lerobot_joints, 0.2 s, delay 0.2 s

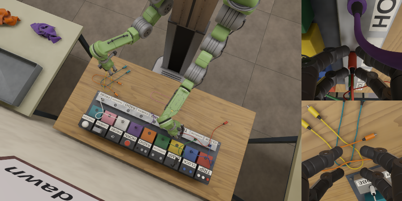R joints 25 -26 74 64 59 -146 -36, 419 -355 165, 0 0 -100, 34 94 0, 23, tips 18 -20 147, 18 20 147, -18 20 146, -18 -20 147. L joints -10 27 23 36 8 -112 47, 605 228 68, 0 48 -88, -100 -1 0, 7, tips 18 12 146, 18 -11 146, -18 -12 146, -18 13 146. Torso joints 787. Base. Camera 754 89 1237, -23 -10 -97, -40 92 0
{"right_j1.pos": 25.3, "right_j2.pos": -26.1, "right_j3.pos": 74.1, "right_j4.pos": 64.0, "right_j5.pos": 59.1, "right_j6.pos": -146.3, "right_j7.pos": -36.5, "right_grip.pos": 19, "right_thumb_x.pos": 18.4, "right_thumb_y.pos": -19.8, "right_thumb_z.pos": 146.6, "right_index_x.pos": 18.4, "right_index_y.pos": 19.6, "right_index_z.pos": 146.6, "right_middle_x.pos": -18.4, "right_middle_y.pos": 19.9, "right_middle_z.pos": 146.4, "right_ring_x.pos": -18.4, "right_ring_y.pos": -20.0, "right_ring_z.pos": 146.5, "left_j1.pos": -9.7, "left_j2.pos": 26.9, "left_j3.pos": 23.4, "left_j4.pos": 36.3, "left_j5.pos": 8.2, "left_j6.pos": -111.9, "left_j7.pos": 47.1, "left_grip.pos": 5, "left_thumb_x.pos": 18.4, "left_thumb_y.pos": 12.1, "left_thumb_z.pos": 146.2, "left_index_x.pos": 18.4, "left_index_y.pos": -10.7, "left_index_z.pos": 146.1, "left_middle_x.pos": -18.4, "left_middle_y.pos": -11.8, "left_middle_z.pos": 145.8, "left_ring_x.pos": -18.4, "left_ring_y.pos": 12.6, "left_ring_z.pos": 146.3, "t1.pos": 786.8, "forward.pos": 0.0, "left.pos": 0.0, "turn_left.pos": 0.0}

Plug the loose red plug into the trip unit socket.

{"right_j1.pos": 25.3, "right_j2.pos": -26.1, "right_j3.pos": 74.1, "right_j4.pos": 64.0, "right_j5.pos": 59.1, "right_j6.pos": -146.3, "right_j7.pos": -36.5, "right_grip.pos": 19, "right_thumb_x.pos": 18.4, "right_thumb_y.pos": -19.9, "right_thumb_z.pos": 146.6, "right_index_x.pos": 18.4, "right_index_y.pos": 19.7, "right_index_z.pos": 146.6, "right_middle_x.pos": -18.4, "right_middle_y.pos": 19.7, "right_middle_z.pos": 146.3, "right_ring_x.pos": -18.4, "right_ring_y.pos": -20.3, "right_ring_z.pos": 146.6, "left_j1.pos": -10.3, "left_j2.pos": 26.7, "left_j3.pos": 24.3, "left_j4.pos": 36.4, "left_j5.pos": 8.9, "left_j6.pos": -113.4, "left_j7.pos": 47.9, "left_grip.pos": 15, "left_thumb_x.pos": 18.4, "left_thumb_y.pos": 18.5, "left_thumb_z.pos": 146.4, "left_index_x.pos": 18.4, "left_index_y.pos": -18.6, "left_index_z.pos": 146.6, "left_middle_x.pos": -18.4, "left_middle_y.pos": -18.5, "left_middle_z.pos": 146.4, "left_ring_x.pos": -18.4, "left_ring_y.pos": 18.4, "left_ring_z.pos": 146.5, "t1.pos": 786.8, "forward.pos": 0.0, "left.pos": 0.0, "turn_left.pos": 0.0}
